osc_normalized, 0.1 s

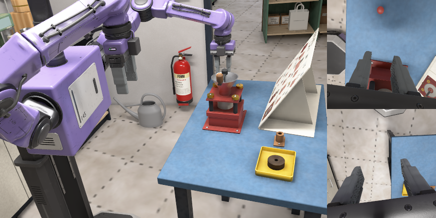R 340 -152 368, 0 0 -100, 0 100 0, 66. L 543 423 147, 0 -1 -100, 99 -13 0, 36. Base. Camera 634 -855 710, -24 83 -50, 97 22 -11

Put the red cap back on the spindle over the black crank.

[0.000, 0.000, 0.000, 0.000, 0.000, 0.000, -0.40, -0.008, 0.092, -0.108, 0.000, 0.000, 0.000, 0.24, 0.000, 0.000, 0.000]
